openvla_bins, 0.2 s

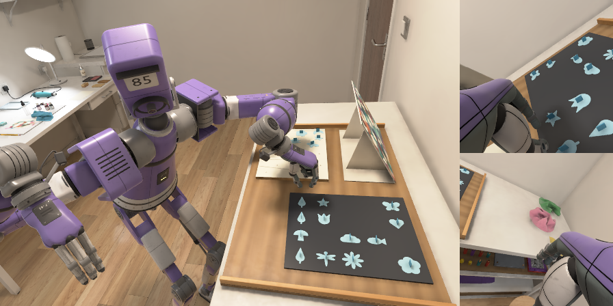R -296 204 616, 12 82 55, 74 29 -61, 96, tips 15 -12 123, 21 106 124, 4 106 125, -13 107 122. L 235 97 945, 19 83 53, -97 7 25, 8, tips 15 -30 124, 15 -63 125, 6 -43 74, -10 -40 66. Camera 1587, -13 -82 -55

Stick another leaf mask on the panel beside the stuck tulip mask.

128 128 128 128 128 128 255 128 128 128 128 128 128 128 128 128 128 128 128 121 134 124 125 117 121 21 128 128 128 128 128 128 128 128 128 128 128 128
